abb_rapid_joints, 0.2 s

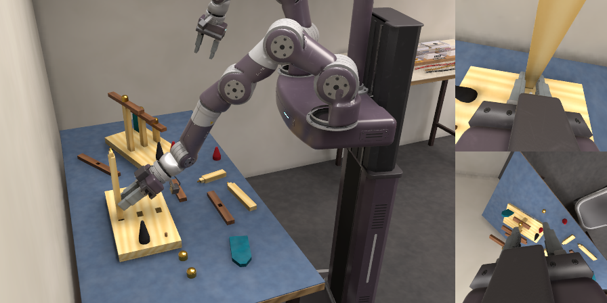R joints 35 14 -9 137 -1 19 75, 353 -397 364, 28 -20 -94, -89 31 -33, 48. L joints -17 56 67 29 48 -36 -24, 629 113 83, 82 20 -54, 24 -97 0, 25. Torso joints 811. Base. Camera 436 1234 845, -9 -87 -48, -99 10 -1
T_ROB_R: MoveAbsJ [35.3,13.8,-9.3,136.7,-0.6,18.8,75.5], vmax, fine, tool0;
T_ROB_R: g_MoveTo 47.7;
T_ROB_L: MoveAbsJ [-17.4,56.0,67.1,29.1,48.2,-35.9,-24.4], vmax, fine, tool0;
T_ROB_L: g_MoveTo 25.0;
Set_torso [811.1];
Set_base [0.0,0.0,0.0];

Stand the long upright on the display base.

T_ROB_L: MoveAbsJ [-17.4,56.2,67.0,29.0,48.2,-35.9,-24.3], vmax, fine, tool0;
T_ROB_L: g_MoveTo 0.1;
Set_base [0.2,-0.1,0.0];
